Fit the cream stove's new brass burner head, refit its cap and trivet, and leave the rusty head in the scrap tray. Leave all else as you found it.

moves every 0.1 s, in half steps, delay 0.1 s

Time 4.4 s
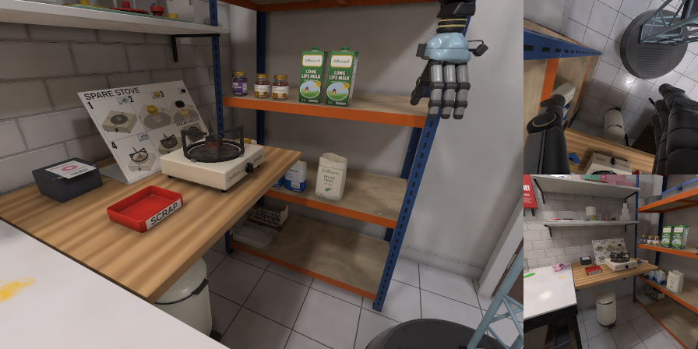C525 R618533436500600500489500401152t500408676i530590678m500590678r470590678e555368420

hold
B504500500
B516500500
B531500500
B544500500
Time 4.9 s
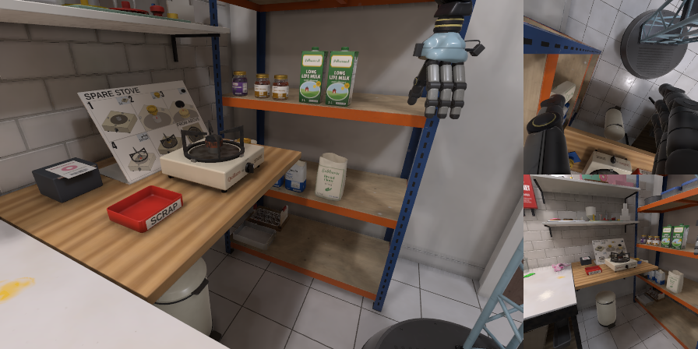C525 R616533436500600500489500401152t500408676i530590678m500590678r470590678e552368420

B552500501
B556500501
B556500501
B551500500
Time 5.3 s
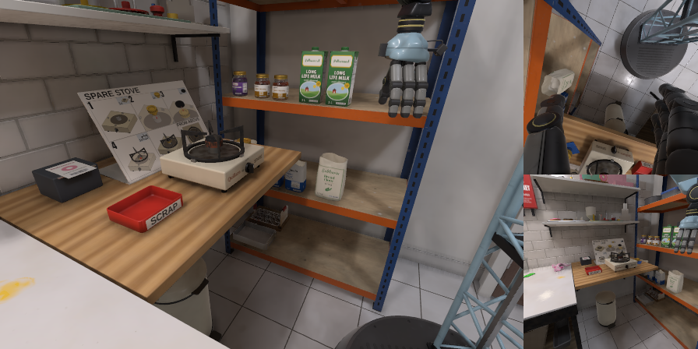C525 R591533439500600500490500401152t500408676i530590678m500590678r470590678e531368422

B540500500
B527500500
hold
hold
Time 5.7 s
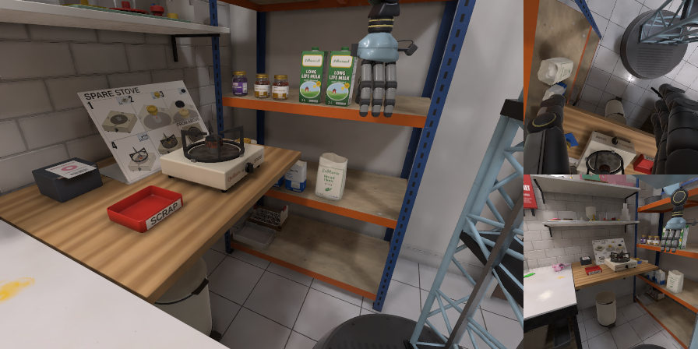C525 R575533440500600500490500401152t500408676i530590678m500590678r470590678e513368424

hold
hold
hold
hold
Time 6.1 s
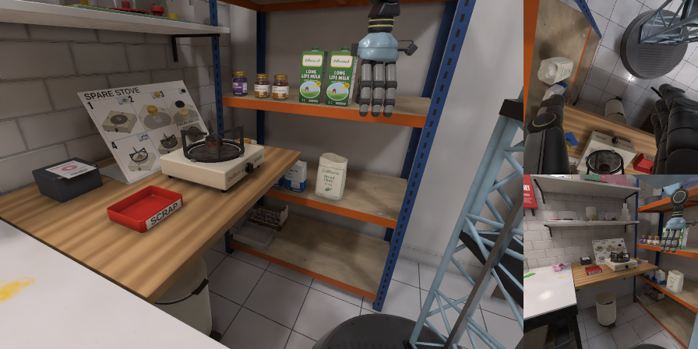C525 R575533440500600500490500401152t500408676i530590678m500590678r470590678e513368424

hold
hold
hold
hold
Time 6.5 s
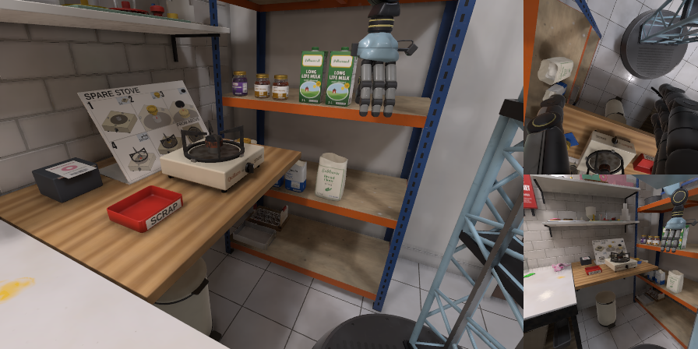C525 R575533440500600500490500401152t500408676i530590678m500590678r470590678e513368424

Ri500506497r500506497
Ri500517492r500517492
Ri500522488r500522488
Ri500522487r500522487
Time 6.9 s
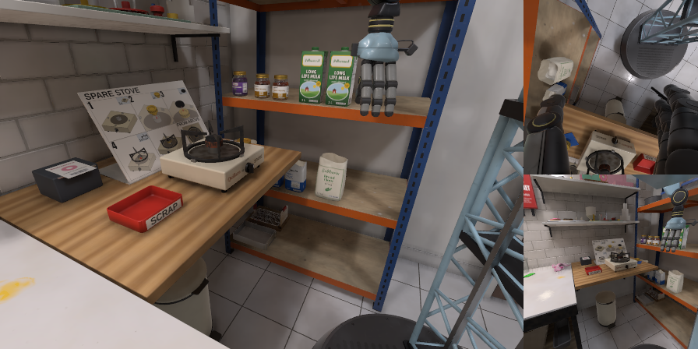C525 R576533440500600500490500401152t500408676i530601673m500590678r470601673e513368424

Ri500517488r500517488
Ri500513490r500513490
hold
hold
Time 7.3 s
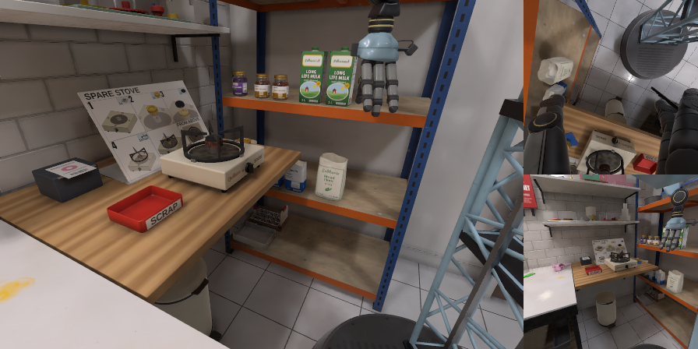C525 R576533440500600500490500401152t500407676i530621660m500590678r470621660e513368424

R480500499502498501500t500502500m500499500
R454502499503494500500t500505500m500495500
R426504499504492498500t500508500m500492500
R405506500506490499500t500510500m500490500
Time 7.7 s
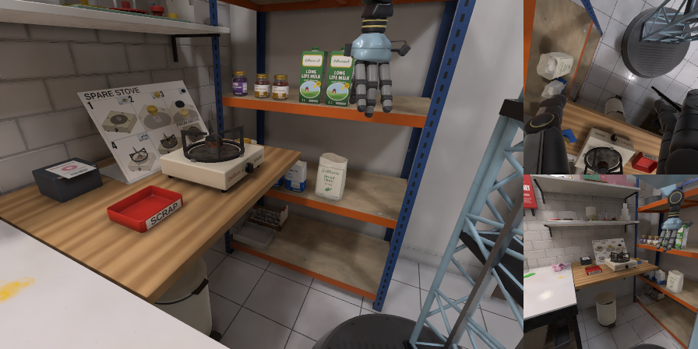C525 R569534440500600501492501400152t500411676i530624658m500586679r470624658e510367421

R393506499506488502500t500510499m500490499
R390506499506486502500t500509499m500490499
R389506500507488501500t500507500m500490500
R389506500507488501500t500506500m500490500
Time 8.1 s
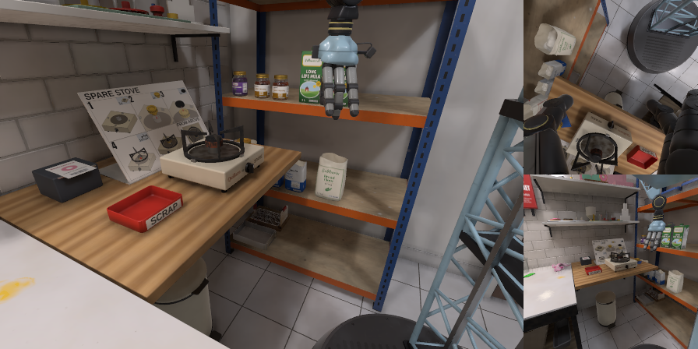C525 R549535440499600505500505400129t500422676i530624658m500574678r470624658e500365408

R389506500506486502500t500507500m500489500
R389506500506486502500t500507500m500489500
R389506500507488501500t500508500m500495500
R390506499507488501500t500508500m500496500
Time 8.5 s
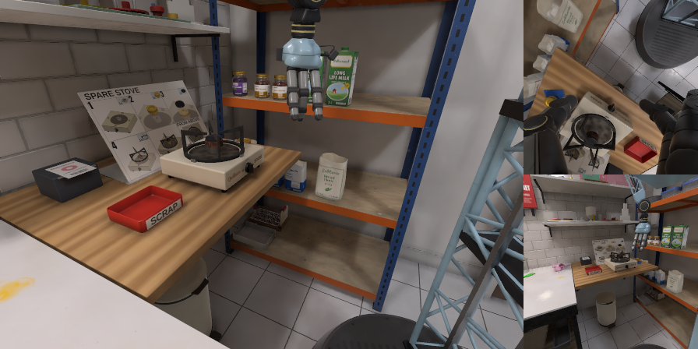C525 R521537441498599510511510401106t500430676i530624658m500560678r470624658e493363396

R390506499507488501500t500509500
R389506500506488502500t500499500i500501499m500494500r500501499
R389506500506486502500t500508500i500498501m500480499r500498501
R389506500507486501500t500500499i500501499m500500501r500501499
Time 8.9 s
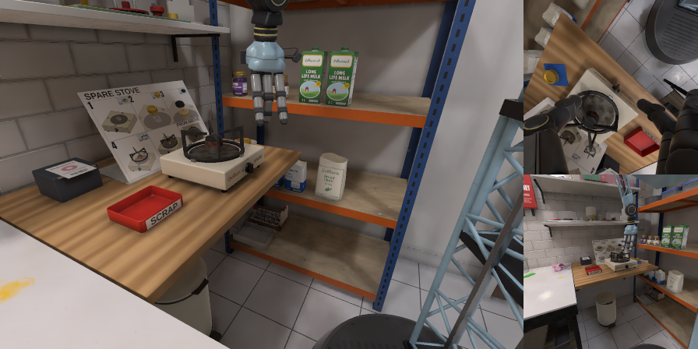C525 R500538440497599514519515403097t500437676i530624658m500557678r470624658e490362389

R392506500507488501500t500503499m500506500e485510480
R396504501506490502500t500503500i500503497m500508500r500503497e470522461
R415504501504490501500t500502500i500504496m500504499r500504496e458532440
R437502498503492500500i500504496r500504496e464528445
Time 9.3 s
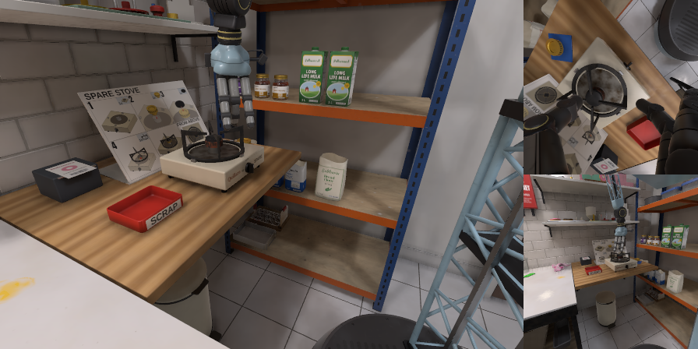C525 R474539441494598519528519406092t500440676i530621661m500555678r470621661e486364384

R466500501i500503497r500503497e484514475
R489500504e498502496
R499500502500500503500e503496505
Ri500503497r500503497e503496505
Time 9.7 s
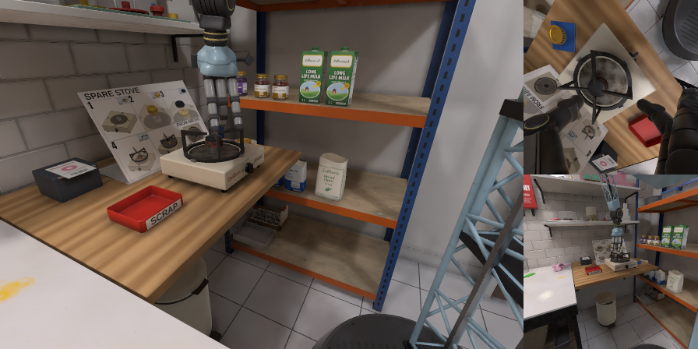C525 R468540441494598519531520407093t500440676i530619662m500557678r470619662e481369376

R500498500i500503497r500503497
Ri500503497r500506494
Ri500503497r500507494
hold
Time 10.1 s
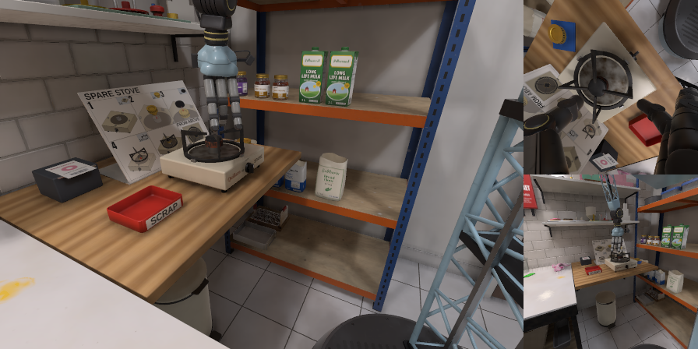C525 R468540441493598519531520407093t500441676i530617664m500557678r470618663e481368376

Ri500505496r500505496
Rr500503497
R498504499i500506495r500501499
R494518495i500505496
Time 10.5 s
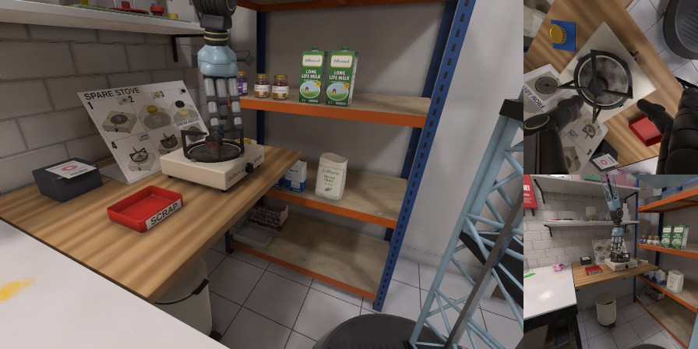C525 R468540441493598519531520407093t500441676i530620661m500557678r470624658e481368376

R491536492i500504496
R488550493
R491556495
R494556495e486548514
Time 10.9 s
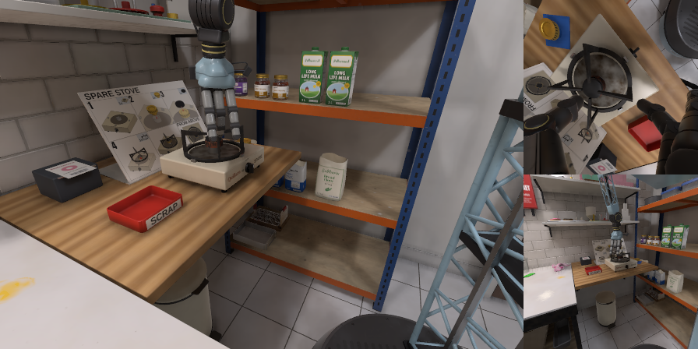C525 R466548439493598519531520407093t500441676i530624658m500557678r470625657e479374378

R498554499t500501500m500498500e478554495
R497548500502500501500t500505500m500494500e481548492
R499538502e487538497
R500520503m500495500e493522497
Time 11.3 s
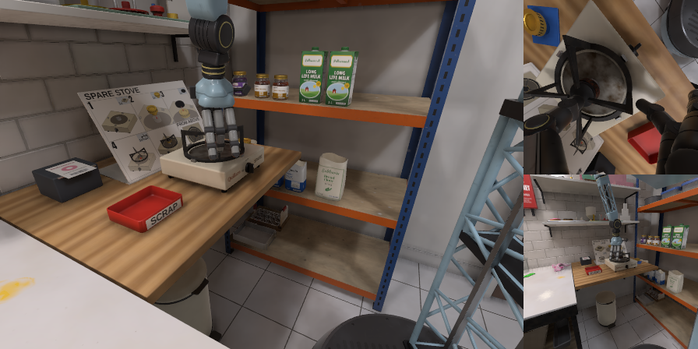C525 R465560439493598520531521407087t500443676i530624657m500554678r470625657e475385379

R500506500500500500500t500503500m500495500e497508495
Rt500504500m500495500
Rt500505500m500495500
Rt500501500m500499500
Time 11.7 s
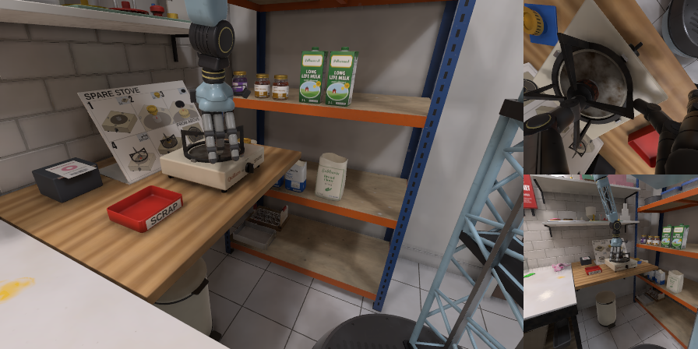C525 R465561439493598520531521407080t500446676i530624657m500549678r470625657e475388378

Rt500510499i500497503m500483498r500497502
Rt500521497i500493506m500467493r500494505
Rt500529495i500493506m500457488r500493506
Ri500492506r500492506
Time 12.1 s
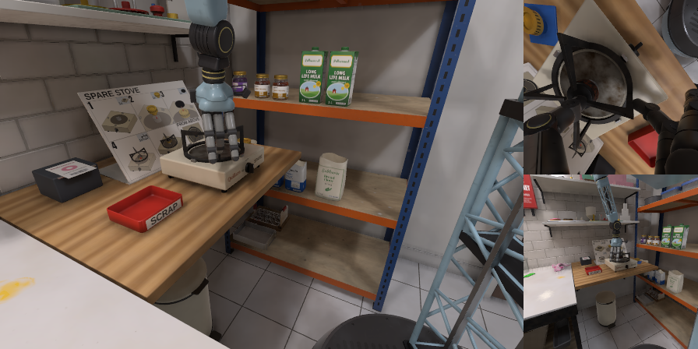C525 R465561439493598520531521407077t500447676i530622659m500547678r470622659e475388378

Rt500531495i500492506m500457488r500492506
Ri500492506r500492506
R500496500i500492505r500492505
R500492500i500492505r500492505
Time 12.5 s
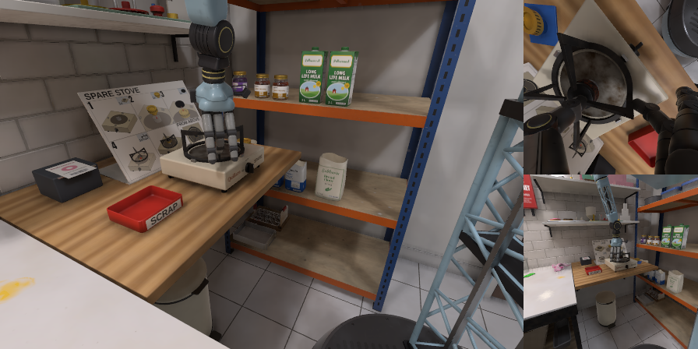C525 R465561439493598520531521407075t500448676i530611668m500547677r470611668e475387379

R500476500i500492505r500492505
R500456497i500492505m500456487r500492505
R496436486
R490424468
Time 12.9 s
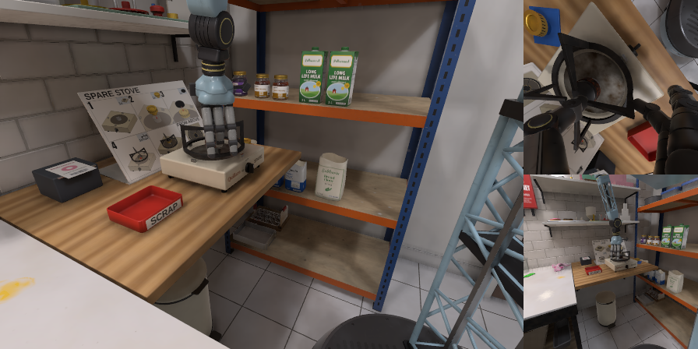C525 R465555438494598519531520407075t500449676i530601674m500548678r470601674e476383379

R483432445
R478448426
R474474412
R471494405
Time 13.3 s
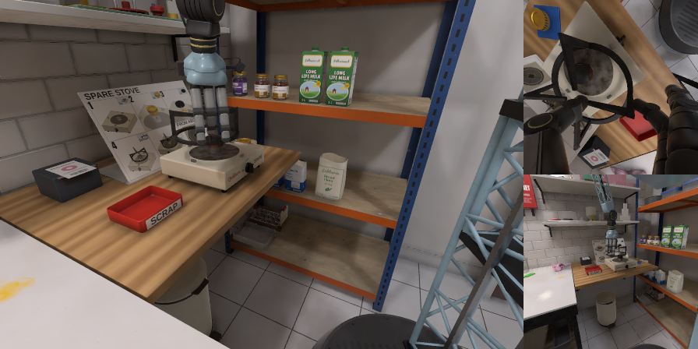C525 R461543425493598519531520407075t500449676i530599675m500547678r470599675e477371367

R472504401
R470504401
R471504399
R472502401503500500500
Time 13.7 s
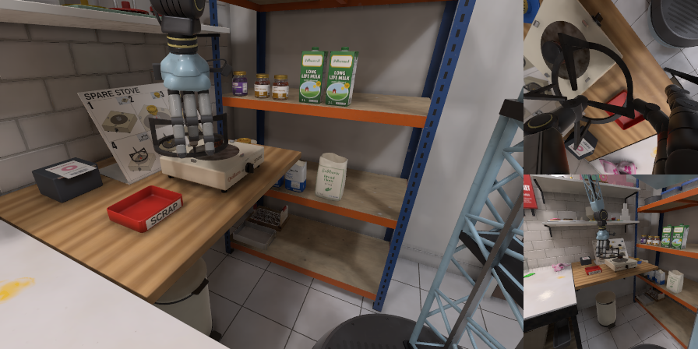C525 R456544406493598519530520407075t500449676i530599675m500547678r470599675e475369351

R471502402
R471504402
R472504401
R473502403504500501500
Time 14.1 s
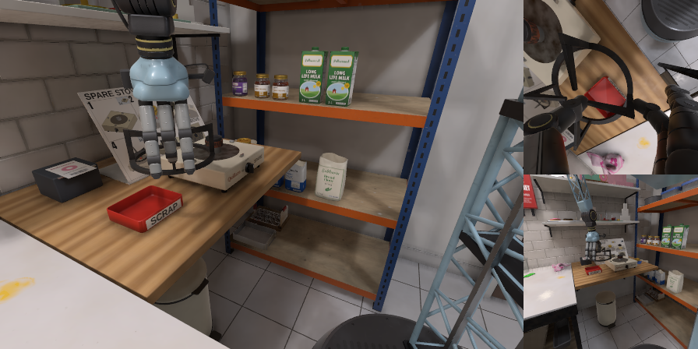C525 R449546382494598519531520407075t500449676i530599675m500547678r470599675e474372329

R472502401
R471504399
R470502401
R473502406e530528399
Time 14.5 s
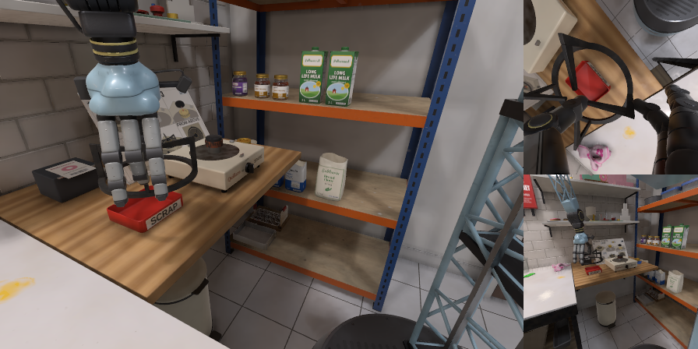C525 R443547360494598520530520407075t500449676i530599675m500547678r470599675e477378302

R473502403e534528404
R472504401e540538396
R472506398e545538400
R474510402e543542411
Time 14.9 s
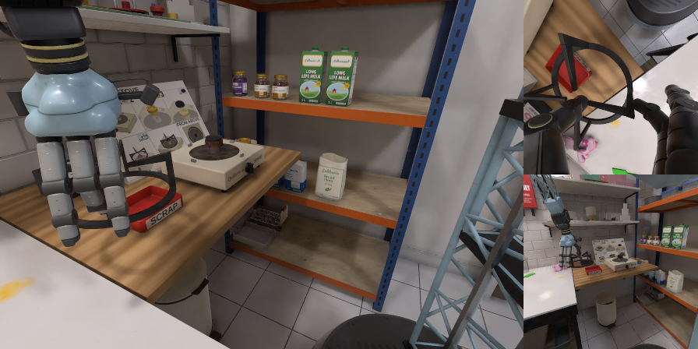C525 R436549339494598519530520407075t500449676i530599675m500547678r470599675e484384280

R476528419e531554430
R480552435e517566450
R487576459e500578474
R494590479e491580492
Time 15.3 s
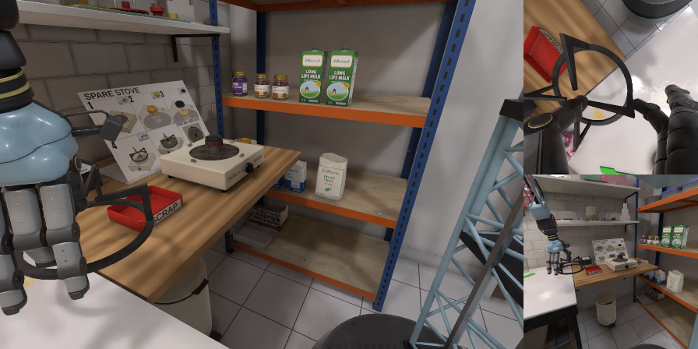C525 R432558322494598520531521407075t500449676i530599675m500548678r470599675e491395266

R499586494e486572504
R500574500e485566509
R502552501e489548507
R502536501500500503500t500522497m500466493e496530505
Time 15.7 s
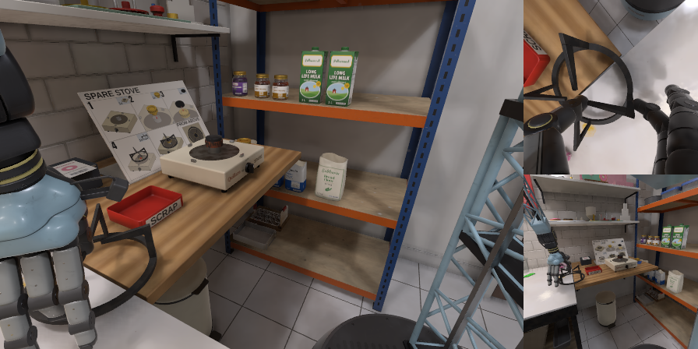C525 R431576320494598520530521407075t500449676i530599675m500548678r470599675e488412266

R502520501t500507500m500488499
R502508501t500499500m500500501
Rm500501500
hold
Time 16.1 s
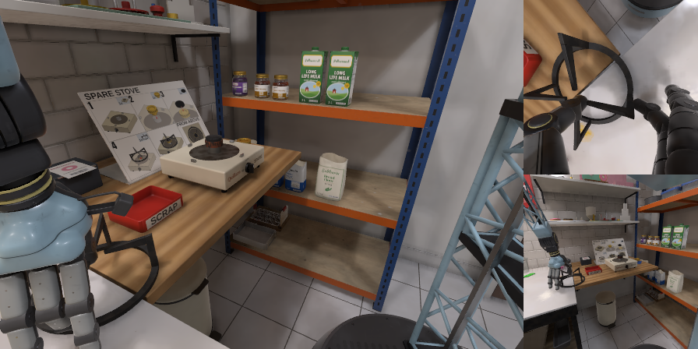C525 R431580320494598519530520407078t500448676i530599675m500549678r470599675e487416267

Rt500500499
Rt500498500m500502500
Rt500494500i500508495m500506500r500508495
Rt500489500i500514491m500511500r500515491
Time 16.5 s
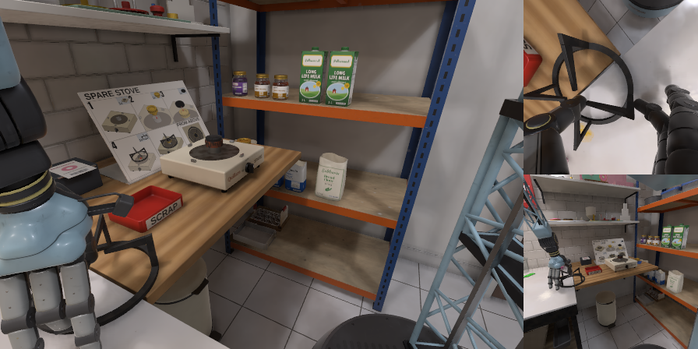C525 R431580320493598520530521407082t500446676i530599675m500551678r470599675e487417266

Rt500491500i500515490r500516490
Rt500495500i500516489r500513490
Ri500513490m500502500r500508494
Rr500505496
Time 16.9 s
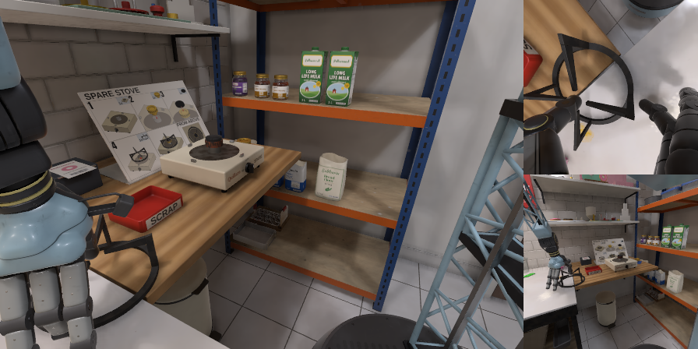C525 R431580320493598520530521407101t500437676i530619662m500561678r470616664e487417266

R500490500i500503497
R500472500i500504496r500505496
R500448500r500505495
R502422501
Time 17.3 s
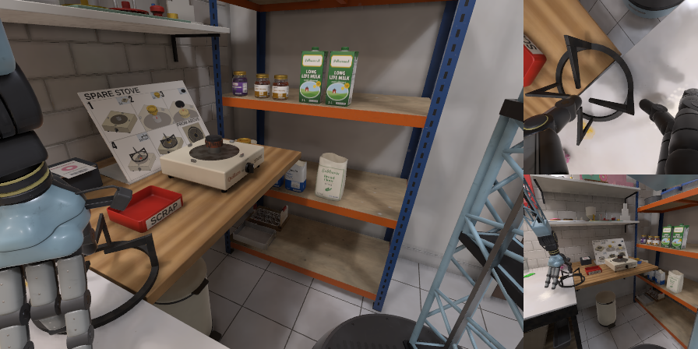C525 R431576320493598520530521407101t500437676i530621660m500561678r470621660e488414266

R502406507i500505496r500504496
R504402521498506499500r500503497
R509420543498512499500t500503500i500503497m500497500r500504496
R514454575497520500500t500506500m500493500e479454545
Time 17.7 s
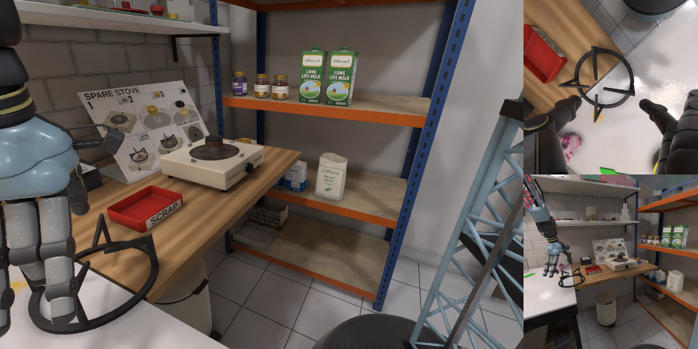C525 R432556323493598519528520406101t500437676i530625657m500561678r470620661e491399265

R522482597496528499500t500510500m500490500e460474568
R523494608494530501500t500510500m500489500r500505495
R523498606496530502500m500489500
R524498604496530502500t500505500m500495500
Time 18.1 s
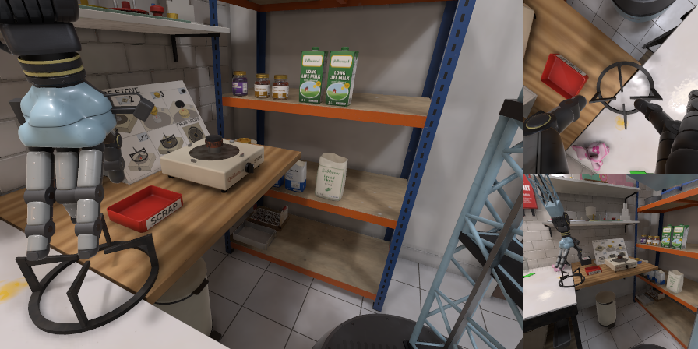C525 R436552344496598517508517402081t500446676i530625657m500550678r470619662e484391278

R524498604496528502500m500495500
R523498606494528501500t500504500m500496500
R523498606494530501500t500505500
R523498606496530502500t500505500
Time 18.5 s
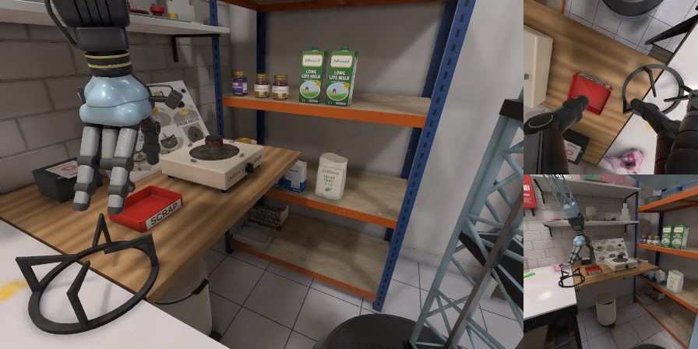C525 R441552364498599514489514402072t500450676i530625657m500545678r470619662e476389295

R523498606496528502500i500499501m500494499r500505496
R524498604494528501500t500501500i500500501m500499500r500505495
R521498604496530502500t500501500m500501500
R521496604496530502500r500505496e484508587
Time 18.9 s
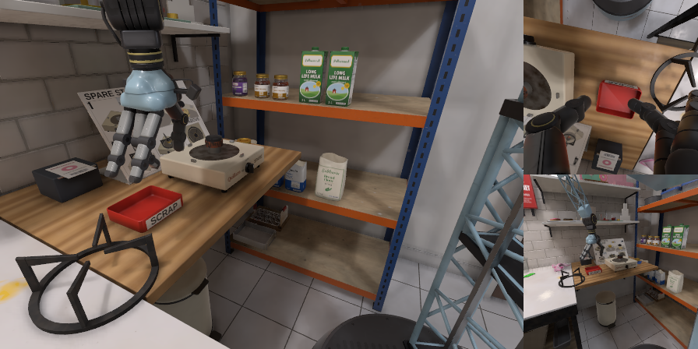C525 R446552389500599510465510407064t500454676i530625657m500541678r470621661e470391313

R524496604496528502500r500503497
R524498604496528502500i500501499
R524498604496530502500r500505496
R524498604496530502500r500505496
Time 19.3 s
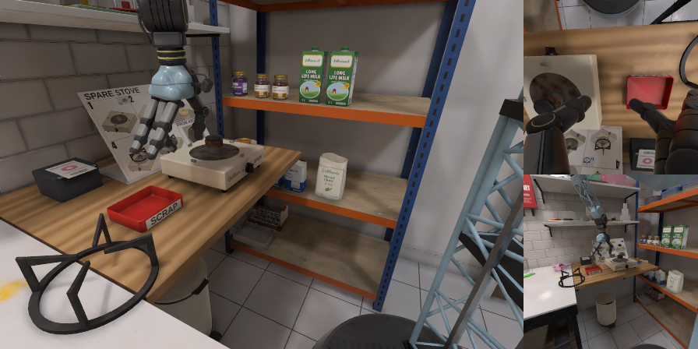C525 R451551412501600507445506417065t500454676i530624658m500543678r470619662e467393332

R523498606496528502500
R524498607496528502500
R522498603496528502500
R522498600496528502500
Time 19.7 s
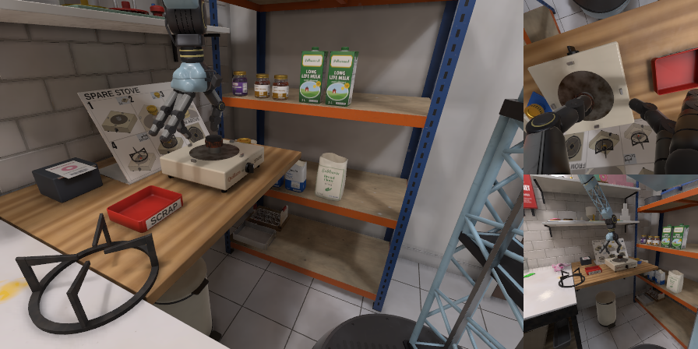C525 R456551432501600504430504429065t500454676i530623658m500543678r470624658e466398350

R521498589496524502500
R516500569496518502500
R508498545499512502500
R505500519
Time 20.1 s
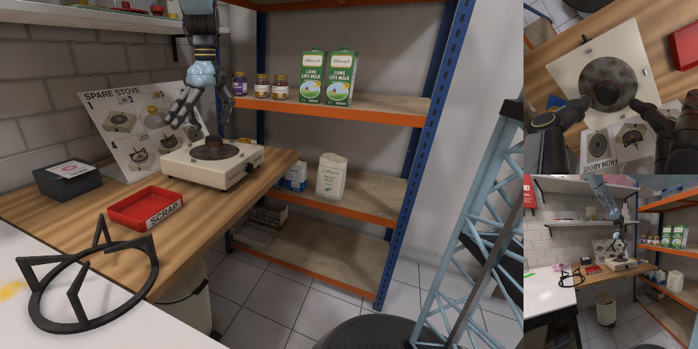C525 R460551453501600500417500444065t500454676i530623658m500543678r470624657e468403366

R502500504502502501500
hold
R500500500500500500500
hold
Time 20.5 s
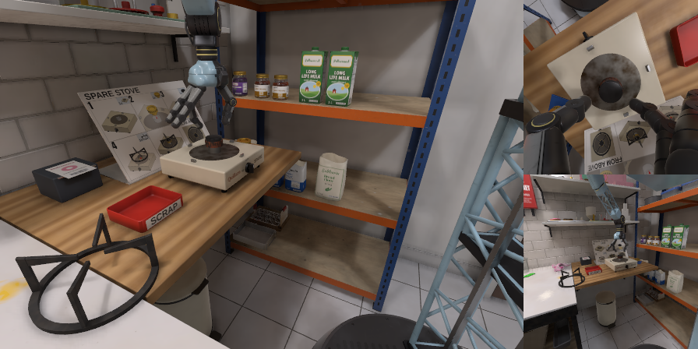C525 R460551454500600500416500445065t500454676i530623658m500543678r470624657e468404368

hold
hold
R500512500
R500526500
R501540498
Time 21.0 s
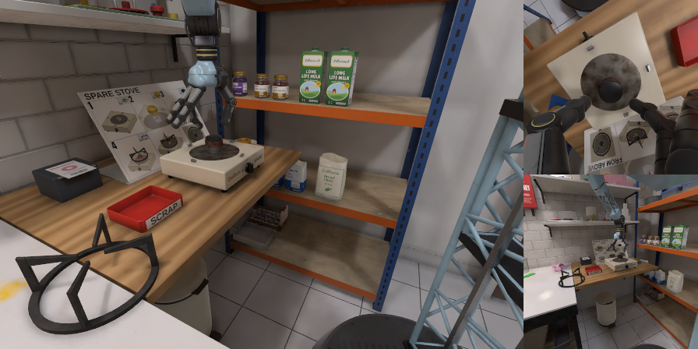C525 R460552454500600500417500445065t500454676i530623658m500543678r470624657e468405368

R498544499t500502500m500499500
R500538500t500505500m500495500
R500526500t500505500
R500514500t500505500m500495500
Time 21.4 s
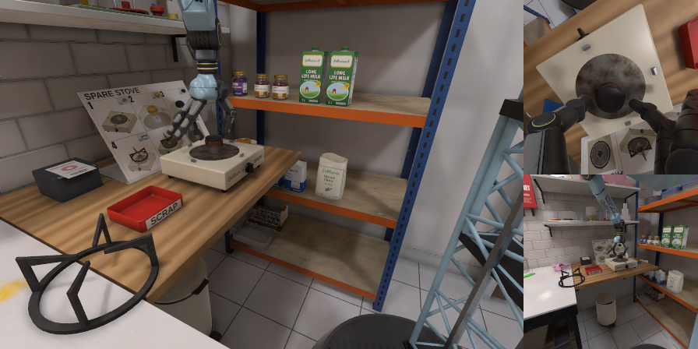C525 R460560454500600500417500445062t500456676i530623658m500541678r470624657e468412370

Rt500505500m500495500
R500500500t500505500m500495500
Rt500505500m500495500
Rt500501500m500499500
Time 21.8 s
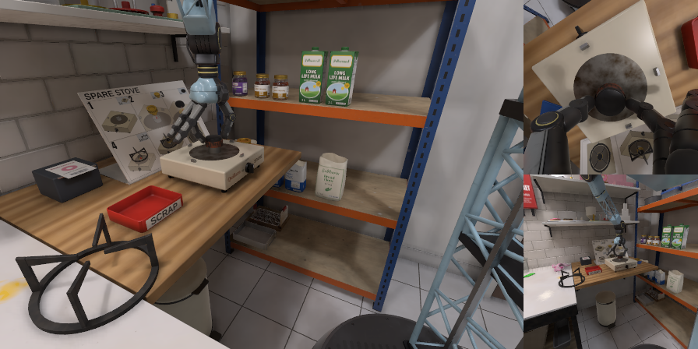C525 R460562454500600500417500445050t500461676i530623658m500535678r470624657e468413371

Rt500505499i500499500m500493499r500499501
Ri500498502m500492498r500496503
Rt500506498i500497502m500491498r500495504
Rt500506499i500499501r500495504
R500498500i500499501r500493505
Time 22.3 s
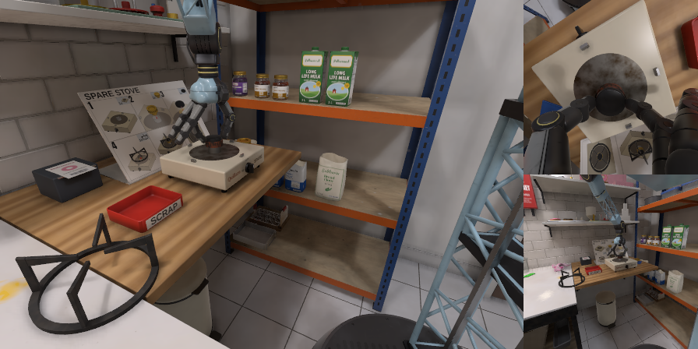C525 R460562454500600500417500445048t500463676i530619662m500534678r470621660e468413371

Rt500506499i500499500m500490498r500492506
R500496500t500507499i500498501m500489498r500492506
Rt500508498i500497502m500488497r500492505
R500494500t500509498i500492505m500487497r500493504
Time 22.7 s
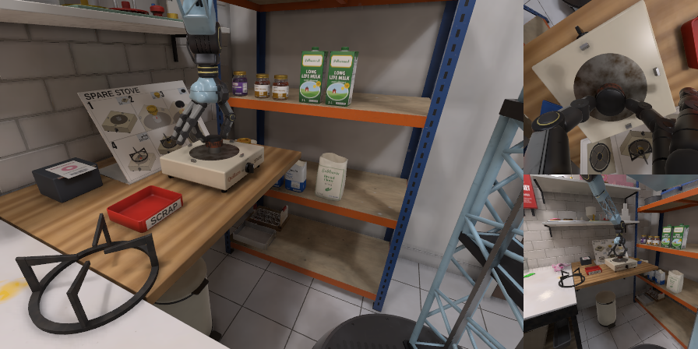C525 R460562454500600500417500445047t500463676i530616664m500534678r470613666e468413370

Rt500510498i500492505m500485497r500494503
R500494500t500511498i500492505m500484496r500494503
R501492498t500512497i500492505m500483495r500494503
R503480497t500512497i500492505m500481495r500494503
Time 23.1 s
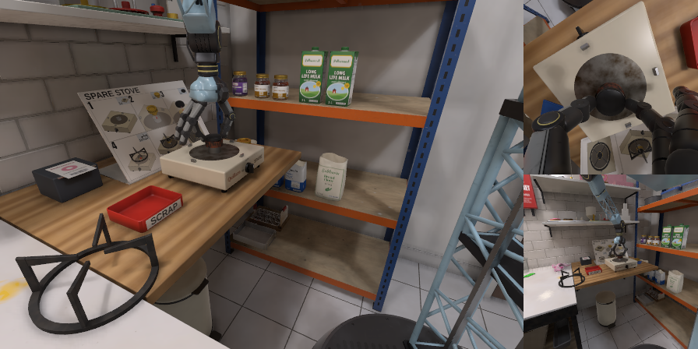C525 R460561454500600500417500445047t500464676i530608669m500533678r470605671e468412370

R506472487i500492504r500495503
R513480459r500495503
R521494430i500496502
R529504410i500497501
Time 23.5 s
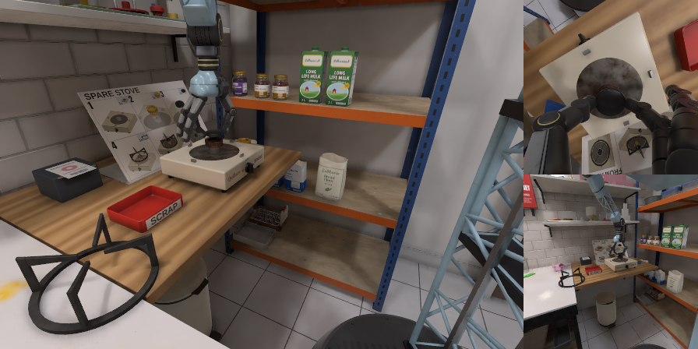C525 R462557450500600500417500445046t500464676i530598675m500533678r470598675e468407367

R530508406
R528522415
R522536431
R514546460
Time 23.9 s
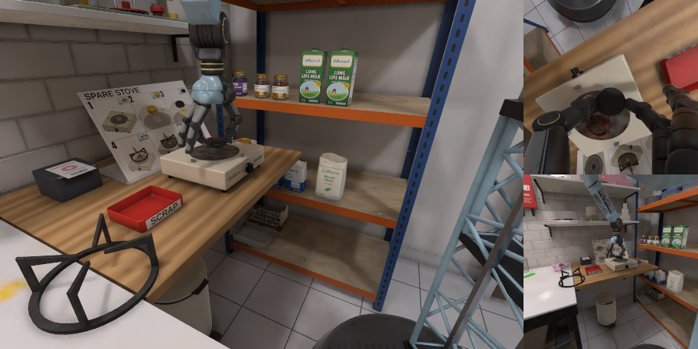C525 R467559433500600500417500445046t500464676i530595676m500533678r470596676e466402356

R506548487t500509498m500486496r500499500
R501538498t500503499m500495499
R500524500t500499500m500501500r500501500
R500510500r500501500
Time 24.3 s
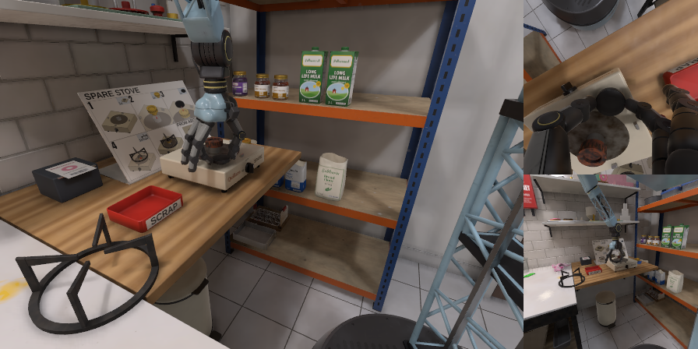C525 R470570425500600500416500445047t500463676i530595676m500534678r470595676e466408356

Rt500499500
Rt500499500m500501500
Rt500497500m500503500
Rt500493500i500510495m500507500r500509495
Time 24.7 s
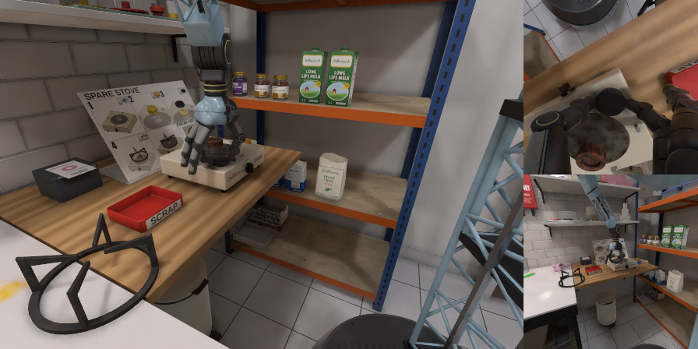C525 R470571425500600500417500445050t500462676i530595676m500535678r470596676e466409356

Rt500492500i500516491m500509500r500517490
Rt500495500i500517490m500509500r500517490
Ri500515490m500507500r500516489
R500494500t500498500i500511492m500506500r500512491
